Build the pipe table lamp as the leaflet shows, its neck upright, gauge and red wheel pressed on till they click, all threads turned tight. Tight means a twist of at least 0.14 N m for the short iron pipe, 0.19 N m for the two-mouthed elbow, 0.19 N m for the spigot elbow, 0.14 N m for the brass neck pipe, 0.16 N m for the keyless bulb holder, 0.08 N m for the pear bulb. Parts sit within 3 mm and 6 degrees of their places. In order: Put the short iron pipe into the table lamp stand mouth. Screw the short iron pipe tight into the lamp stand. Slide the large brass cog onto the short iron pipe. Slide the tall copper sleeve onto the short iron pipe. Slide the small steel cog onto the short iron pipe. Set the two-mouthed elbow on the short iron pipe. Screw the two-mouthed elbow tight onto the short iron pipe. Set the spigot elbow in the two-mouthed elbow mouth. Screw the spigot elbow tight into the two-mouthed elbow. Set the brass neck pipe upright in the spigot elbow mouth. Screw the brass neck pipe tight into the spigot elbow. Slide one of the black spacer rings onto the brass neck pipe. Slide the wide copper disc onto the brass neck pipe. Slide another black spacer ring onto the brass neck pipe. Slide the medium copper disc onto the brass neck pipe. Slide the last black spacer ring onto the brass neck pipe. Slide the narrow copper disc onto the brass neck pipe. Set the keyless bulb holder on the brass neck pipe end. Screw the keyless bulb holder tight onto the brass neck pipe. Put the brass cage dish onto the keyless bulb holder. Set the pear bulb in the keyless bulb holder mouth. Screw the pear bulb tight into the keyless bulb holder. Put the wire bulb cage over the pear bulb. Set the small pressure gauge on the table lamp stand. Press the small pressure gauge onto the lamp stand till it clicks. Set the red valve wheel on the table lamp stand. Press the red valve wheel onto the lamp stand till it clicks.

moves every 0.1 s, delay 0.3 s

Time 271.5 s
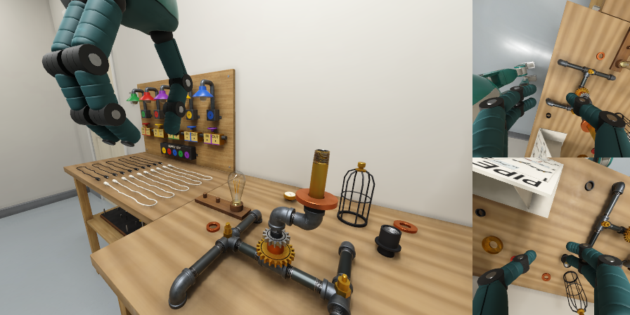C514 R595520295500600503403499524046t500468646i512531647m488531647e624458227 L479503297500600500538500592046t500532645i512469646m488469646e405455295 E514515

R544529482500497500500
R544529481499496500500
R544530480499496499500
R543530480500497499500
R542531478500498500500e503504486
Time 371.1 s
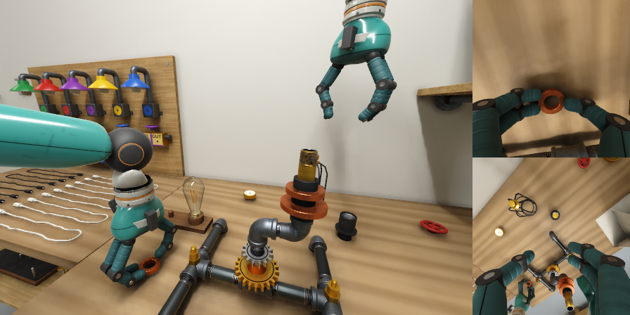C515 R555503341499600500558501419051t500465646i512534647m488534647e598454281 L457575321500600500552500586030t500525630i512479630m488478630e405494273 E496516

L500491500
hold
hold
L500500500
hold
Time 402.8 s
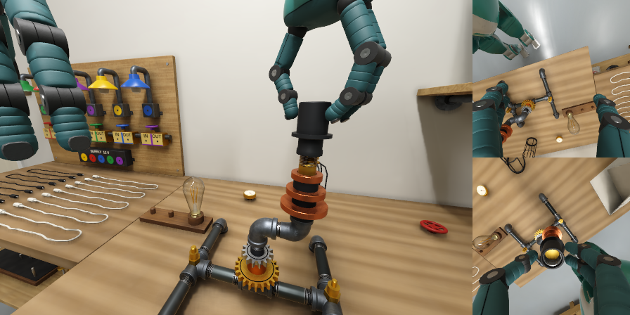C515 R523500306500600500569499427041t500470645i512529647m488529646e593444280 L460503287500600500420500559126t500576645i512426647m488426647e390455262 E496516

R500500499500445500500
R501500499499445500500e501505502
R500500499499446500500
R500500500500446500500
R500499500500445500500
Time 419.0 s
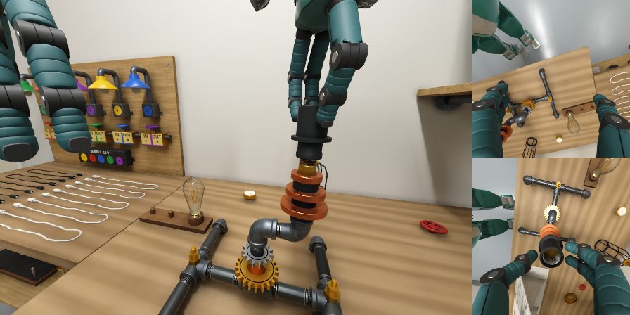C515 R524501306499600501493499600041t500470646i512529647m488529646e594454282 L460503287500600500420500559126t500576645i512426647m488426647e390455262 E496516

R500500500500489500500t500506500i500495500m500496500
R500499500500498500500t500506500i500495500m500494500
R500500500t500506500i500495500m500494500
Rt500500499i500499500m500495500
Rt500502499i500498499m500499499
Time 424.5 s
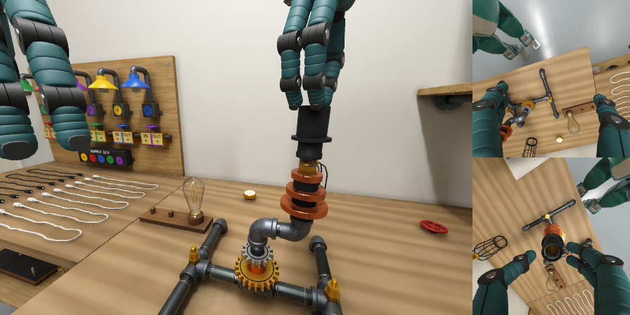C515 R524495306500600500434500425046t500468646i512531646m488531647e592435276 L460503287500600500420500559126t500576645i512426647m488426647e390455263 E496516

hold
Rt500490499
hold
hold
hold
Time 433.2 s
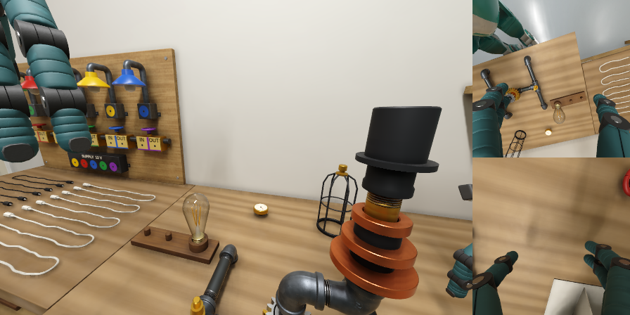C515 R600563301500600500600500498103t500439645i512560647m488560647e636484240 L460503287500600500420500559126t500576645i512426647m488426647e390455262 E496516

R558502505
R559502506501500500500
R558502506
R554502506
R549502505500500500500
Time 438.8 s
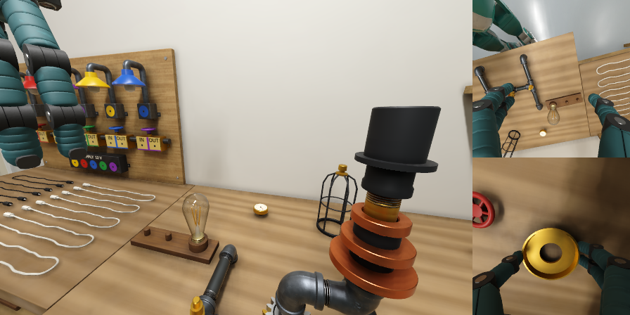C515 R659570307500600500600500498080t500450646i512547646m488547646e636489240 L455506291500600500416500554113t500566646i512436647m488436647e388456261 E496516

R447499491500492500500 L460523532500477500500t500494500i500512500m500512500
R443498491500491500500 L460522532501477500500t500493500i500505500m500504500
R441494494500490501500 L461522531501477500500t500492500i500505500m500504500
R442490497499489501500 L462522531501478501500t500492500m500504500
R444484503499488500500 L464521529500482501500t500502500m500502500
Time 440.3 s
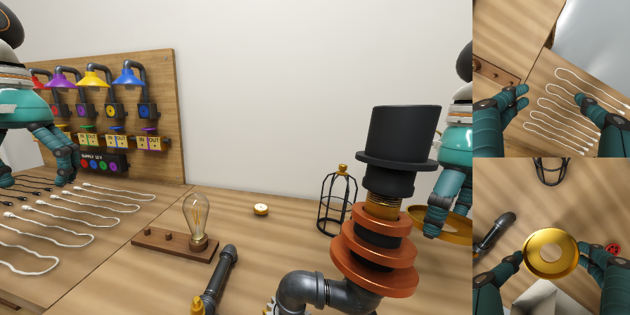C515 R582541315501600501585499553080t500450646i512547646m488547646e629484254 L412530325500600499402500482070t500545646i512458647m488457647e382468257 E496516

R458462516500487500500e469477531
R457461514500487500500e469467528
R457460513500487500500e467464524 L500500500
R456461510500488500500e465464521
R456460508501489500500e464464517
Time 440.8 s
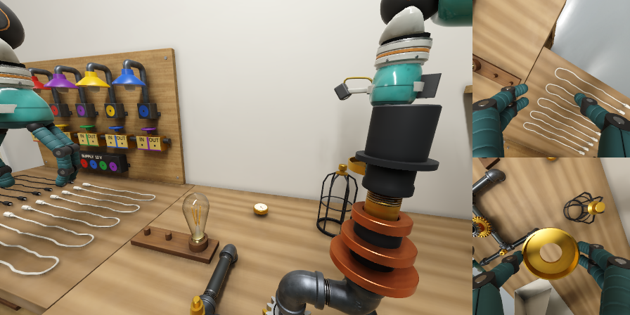C515 R559520325500600500568500574080t500450646i512547646m488547646e613478273 L412530325500600500402500482071t500545646i512456647m488457647e382468257 E496516

R457461505501490500500e463465514
R456459504500490501500e461465511
R458462503500491501500e461466507
R462466502500492500500e462471505
R471473502501495500500e470477502
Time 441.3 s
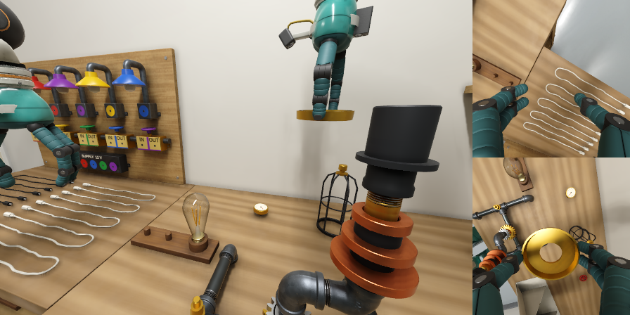C515 R535499330500600500550500586080t500450646i512547646m488547646e594459284 L413530325500600500402500482071t500545646i512456647m488457647e382469257 E496516

R481483502500497500500e479483500
R491490501e489489498
R497497500
hold
hold
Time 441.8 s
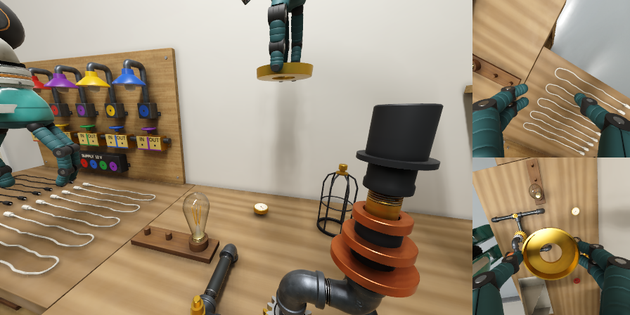C515 R519484331500600500541500591080t500450646i512547646m488547646e576444286 L413530325500600500402500482071t500545646i512456647m488457647e382468257 E496516

hold
hold
L500499500
L500499500
L500499500
hold
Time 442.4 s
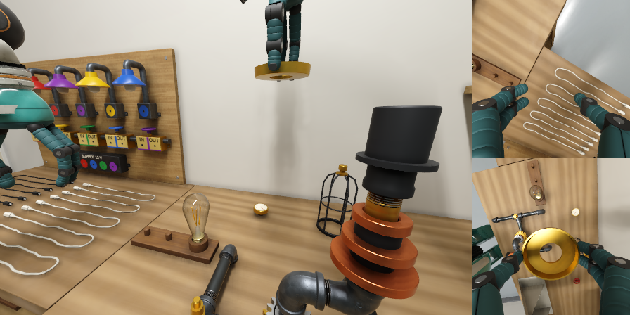C515 R519484331500600500541500591080t500450646i512547646m488547646e575444286 L413530325500600500402500482071t500545646i512456647m488457647e382469257 E496516

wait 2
B498502494
B495505482
B491508469
B487511458
B484514447
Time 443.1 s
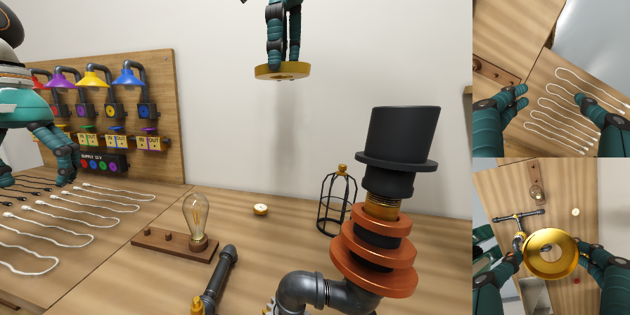C515 R519484331500600500541500591080t500450646i512547646m488547646e575444285 L412530325500600500402500482071t500545646i512456647m488457647e382468257 E496516

B482517438
B481519432
B480520427
B479521424
B479521423
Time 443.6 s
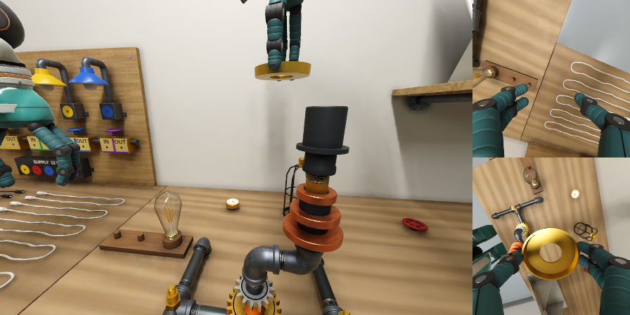C515 R519484331500600500541500591080t500450646i512547646m488547646e575444286 L413530325500600500402500482071t500545646i512456647m488457647e382468257 E496516

B479521426
B480519430
B482518435
B484516443
B487513453
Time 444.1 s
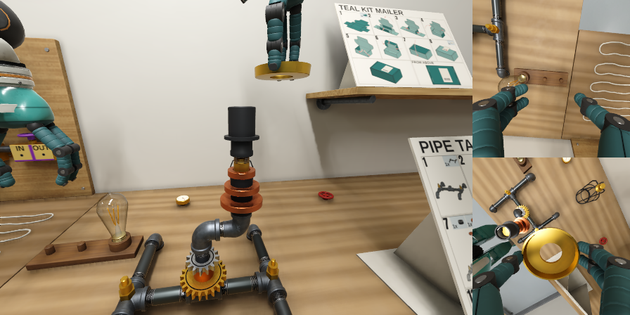C515 R519484331500600500541500591080t500450646i512547646m488547646e575444286 L413530325500600499402500482071t500545646i512456647m488457647e382468257 E496516

B490509464
B493506475
B497503488
hold
hold
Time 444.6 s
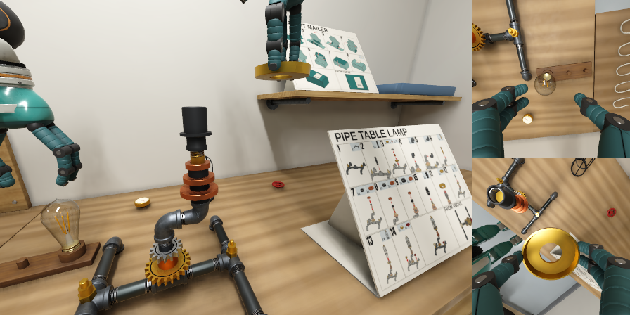C515 R519484331500600500541500591080t500450646i512547646m488547646e575444286 L413530325500600500402500482071t500545646i512456647m488457647e382469258 E496516

hold
hold
R491497493500504500500
R480496486500508499500
R468495479501515499500
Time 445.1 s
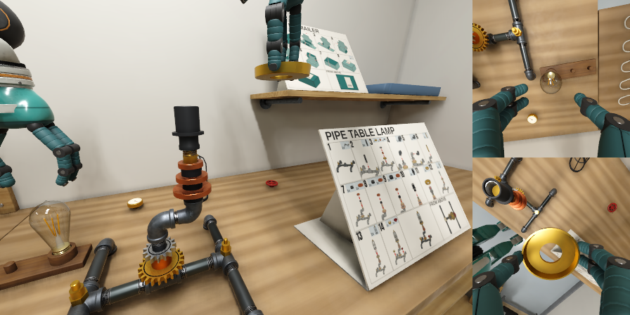C515 R519485331500600500541500591080t500450646i512547646m488547646e575444285 L413530325500600499402500482071t500545646i512456647m488457647e382468257 E496516

R460495474501522499500
R456495471501527499500
R456495471501529498500
R461497474501526499500
R469501479500521499500
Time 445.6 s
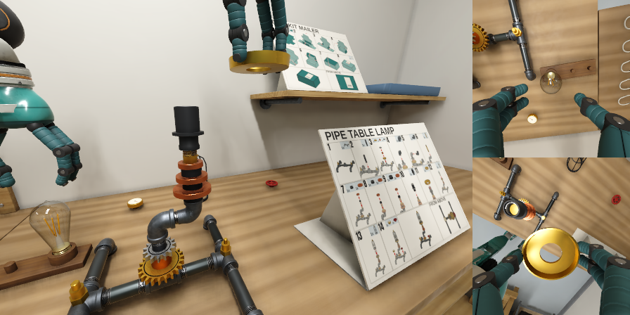C515 R506482323501600501560499580080t500450646i512547646m488547646e568441286 L413530325500600500402500482071t500545646i512456647m488457647e382468257 E496516

R479511485500517500500
R485520490501514500500
R492523495500510500500
R497519499500507500500
R500511500500504500500
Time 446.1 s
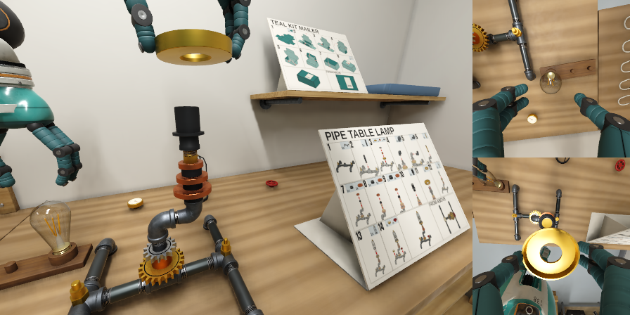C515 R488483311504600501588496547080t500450646i512547646m488547646e554438284 L413530325500600500402500482071t500545646i512456647m488457647e382468257 E496516

R500504500
hold
hold
hold
hold
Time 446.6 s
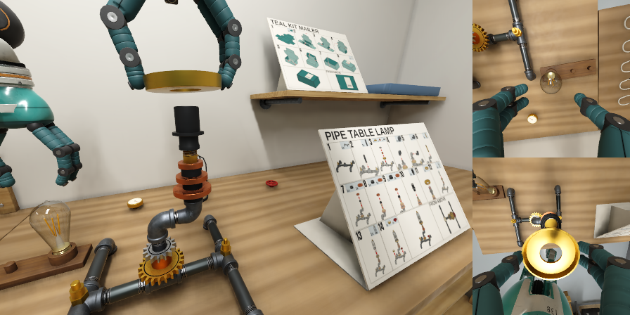C515 R485491309504600500593496537080t500450646i512547646m488547646e553441286 L413530325500600500402500482071t500545646i512456647m488457647e382468257 E496516

R500500500
R500501501
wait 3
R499501506500500501500
R497504513500500502500
R496506516500500502500
R495506516500500503500
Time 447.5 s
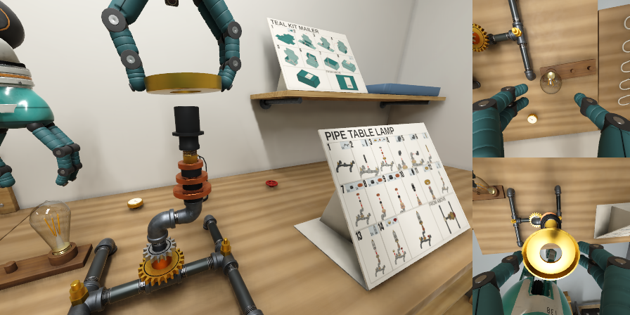C515 R485492310504600500593496537080t500450646i512547646m488547646e553441286 L413530325500600500402500482071t500545646i512456647m488457647e382468257 E496516

R496505515500500503500
R497504513500500502500
R498502508500500501500 L500500500
hold
hold
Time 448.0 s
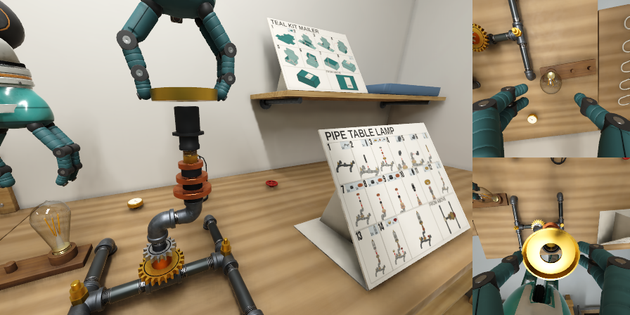C515 R483494317500600500593500537080t500450646i512547646m488547646e551444287 L413530325500600500402500482071t500545646i512456647m488457647e382468257 E496516

hold
R501501500
R500503500499500501500
R500504500
R500504500
hold
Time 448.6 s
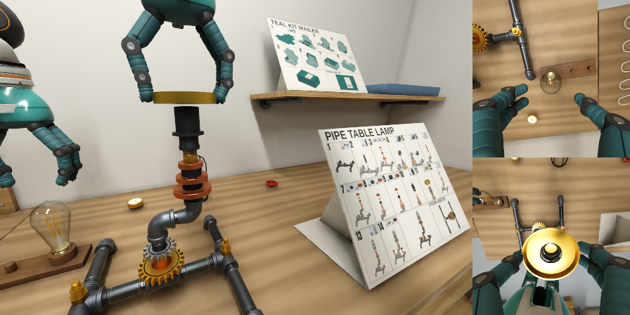C515 R483495320499600500593501537080t500450646i512547646m488547646e550445287 L413530325500600500402500482071t500545646i512456647m488457647e382468257 E496516

hold
hold
R500507500499500499500
R500514499
R500516499499500500500
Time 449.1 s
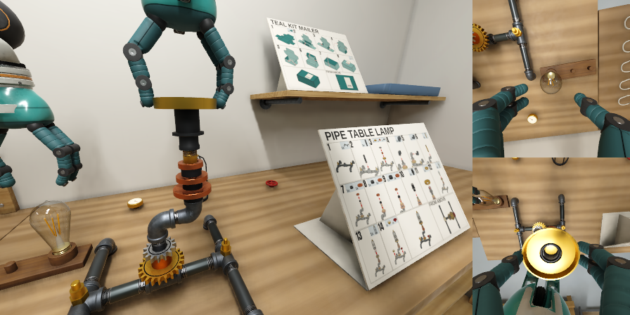C515 R483497319498600499593502537080t500450646i512547646m488547646e551446287 L413530325500600500402500482071t500545646i512456647m488457647e382469257 E496516

R500513500499500500500
R501510500
R500507500t500514500i500488500m500488500
R500503500t500505500i500496500m500496500
Rt500499500i500501500m500501500
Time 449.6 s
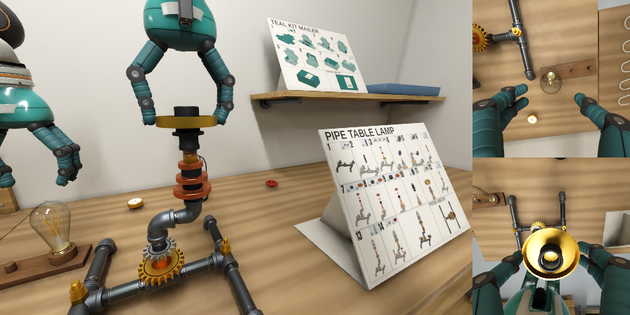C515 R483503319499600497593502537080t500450646i512547646m488547646e551449288 L413530325500600500402500482071t500545646i512456647m488457647e382469257 E496516

R500500500t500498500i500502500m500502500
Rt500497500i500503500m500503500
Rt500496500i500504500m500504500
Ri500505500m500505500
Rt500499500
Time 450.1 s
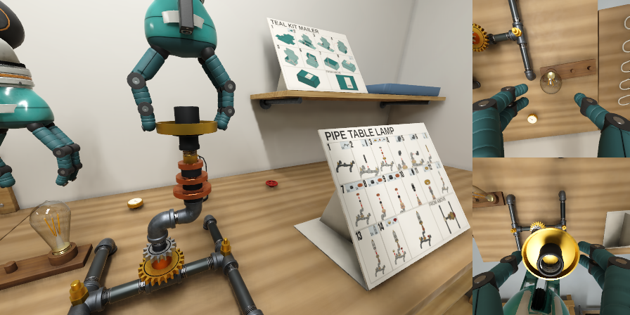C515 R483505319499600497593502537085t500447646i512549647m488549647e551450289 L413530325500600500402500482071t500545646i512456647m488457647e382468257 E496516

Rm500502500
Rt500501500
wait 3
R500489500 L500503503500502500500
R500477500 L499505506501503500500
R501465500500501500500 L499507505501503500500
R503461500t500504500i500496500m500496500 L500507502500503500500
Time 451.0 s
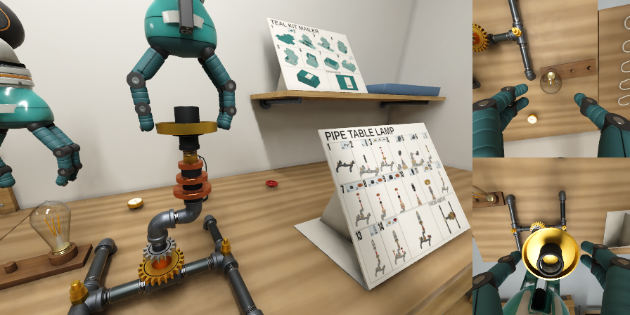C515 R483504319499600497593502537092t500445646i512554647m488554647e551450289 L413530325500600500402500482071t500545646i512456647m488457647e382469257 E496516

R510463500500503499500t500512500i500488500m500488500 L500505501
R520471501500504499500i500488500m500488500e514482495
R534483503500505500500t500508500i500495500m500495500e530487498
R544493504500507500500t500497500
R551498505501508500500t500498500i500496500m500496500
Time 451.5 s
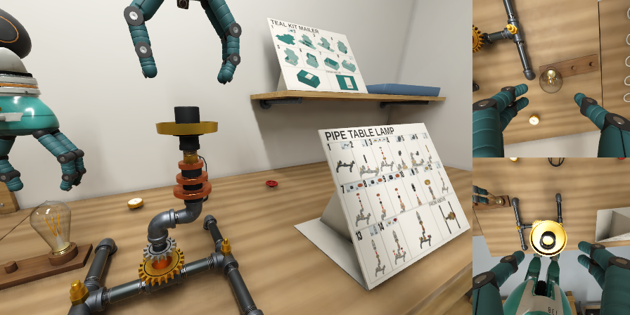C515 R486486319499600497594502534078t500452646i512547647m488547647e550442286 L412533327500600500401500487071t500545646i512456647m488457647e383470259 E496516

R554502505500509500500t500497500i500497500m500497500
R555502504500509499500t500504500i500498500
R555502504500509499500
R554502505501509499500t500506500i500495500m500495500
R554503505501508500500t500502500i500499500m500499500
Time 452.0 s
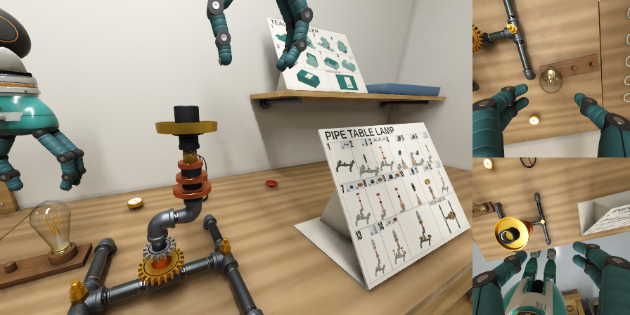C515 R512483321499600498598502520071t500453646i512541647m488541647e572439284 L412533327500600500401500487071t500545646i512456647m488457647e383470259 E496516

R551502504500507500500i500501500m500501500
R545502504500506499500m500502500e529501485
R534501503500504499500e520499488
R523500502
R512501501
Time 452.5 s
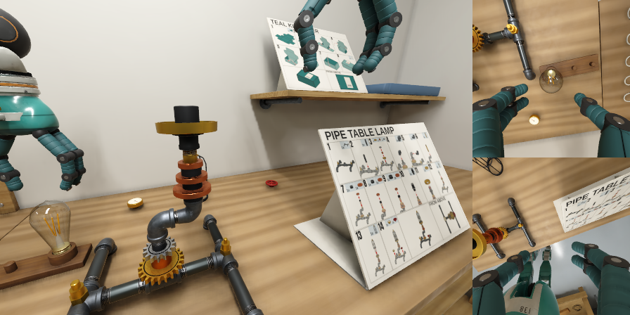C515 R540484324499600500600501505065t500458646i512540647m488540647e595441277 L412533327500600500401500487071t500545646i512456647m488457647e383470259 E496516

hold
hold
R499500500500501500500
hold
hold
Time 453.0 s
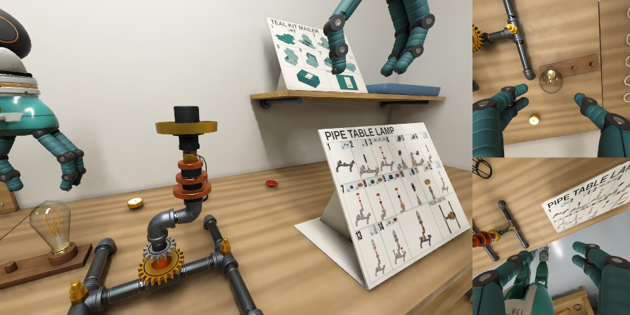C515 R549485324500600500600500503066t500458646i512541647m488541647e602441273 L412533327500600500401500487071t500545646i512456647m488457647e383470259 E496516

hold
hold
L500501500
L500502500
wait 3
L501509496
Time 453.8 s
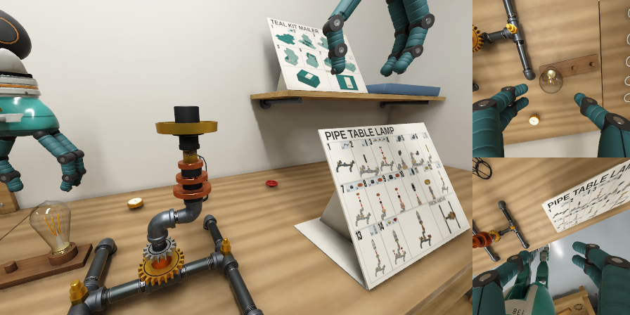C515 R549485324500600500600500502066t500458646i512541647m488541647e602441274 L412533327500600500401500487071t500545646i512456647m488457647e383470259 E496516

L501518493
L500525495
L499527499
L500524500
L500518500
L500509500
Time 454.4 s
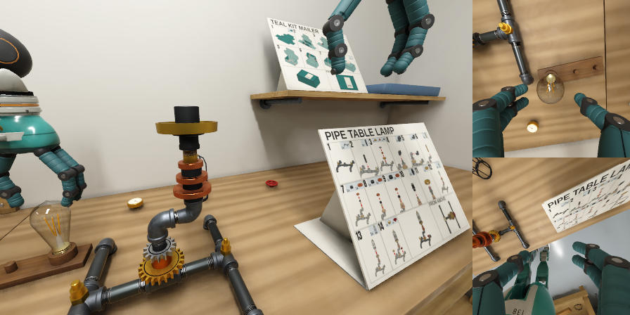C515 R549485324500600500600500502066t500458646i512541647m488541647e602441274 L412542325500600500401500487071t500545646i512456647m488457647e382473258 E496516

hold
L500500500
hold
Lt500496500i500504500m500504500
Li500505500m500505500
Lt500495500i500505500
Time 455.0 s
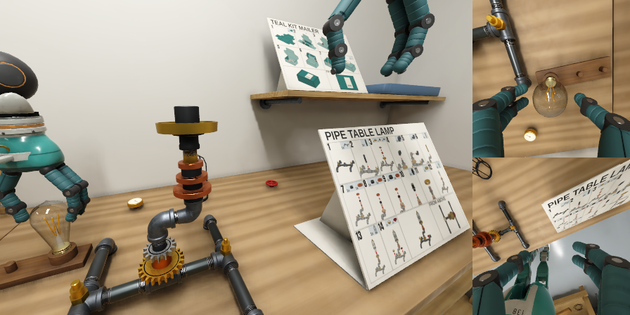C515 R549485324500600500600500502066t500458646i512541647m488541647e602441274 L412548325500600500401500487071t500545646i512456647m488457647e382477258 E496516

Lt500495500i500505500m500505500
Lt500495500i500505500m500505500
Lt500495500i500505500m500505500
Lt500495500i500505500m500505500
Lt500495500i500505500m500505500
Lt500495500i500505500m500505500
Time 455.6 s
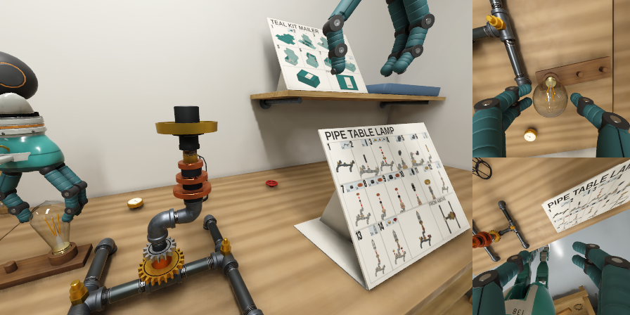C515 R549485324500600500600500502066t500458646i512541647m488541647e602441274 L412548325500600500401500487058t500538646i512463647m488463647e382477258 E496516

Lt500499500i500505500m500501500
Li500501500
Lt500494499i500503499m500504499
Lt500489498i500505499m500507499
Lt500487497i500508498m500510498
Li500509498
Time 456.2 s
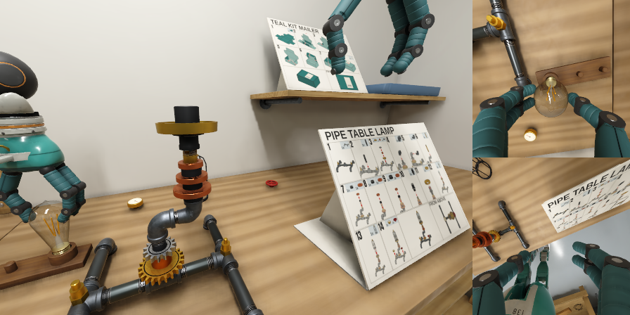C515 R549485324500600500600500502066t500458646i512541647m488541647e602441274 L412548325500600500401500487047t500532646i512469647m488468647e382477258 E496516

Lt500488497m500511498
Li500509498
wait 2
L500494500
L500487500
L502478499
L504470498500498500500
L511461497500489500500e501479500
L520457494500478500500
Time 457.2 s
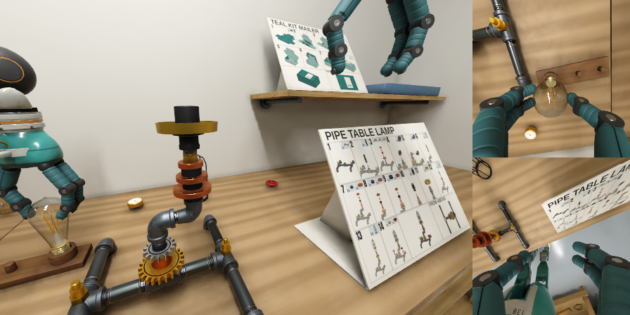C515 R549485324500600500600500502066t500458646i512541647m488541647e602441274 L412545325500600500401500487045t500531646i512469646m488468647e382476258 E496516

L527455492500469500500
L529455491500463500500
L530454491501459500500
L531454491501455500500
L531454491500453500500e513475508
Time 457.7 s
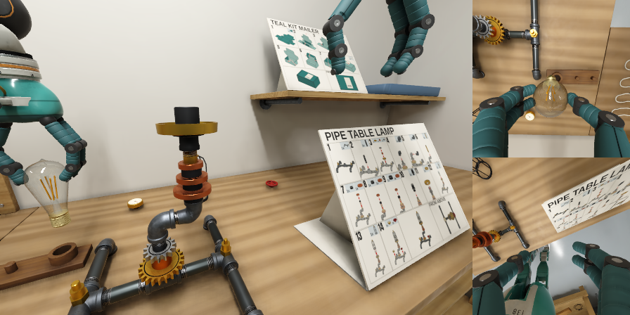C515 R549485324500600500600500502066t500458646i512541647m488541647e602441274 L420525323500600501409500458045t500531646i512469646m488468647e383466258 E496516

L532454491501453499500e516473508
L533456491501454499500e518476508
L535456492501456499500e522475510
L537462494501461499500
L540464496501467499500
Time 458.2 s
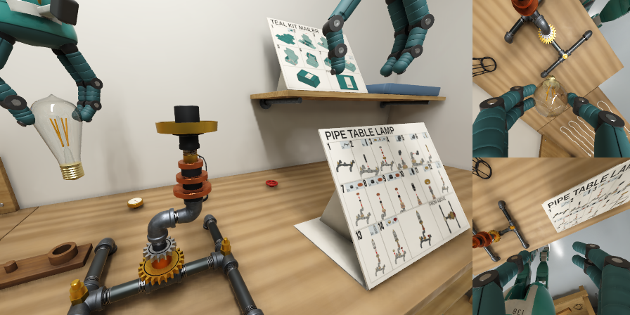C515 R549485324500600500600500502066t500458646i512541647m488541647e602441274 L437500318498600502469502405045t500531646i512469646m488468647e389454262 E496516

L544465499501478500500e535473511
L544470500500488500500e538471509
L540476501e534478507
L532483501
L524489501
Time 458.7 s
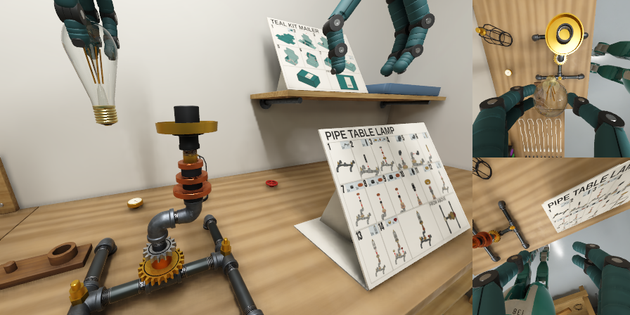C515 R549485324500600500600500502066t500458646i512541647m488541647e602441273 L458479315497600504532504405045t500531646i512469646m488468647e404441267 E496516

L518495501
L510498500
L503499500
hold
hold
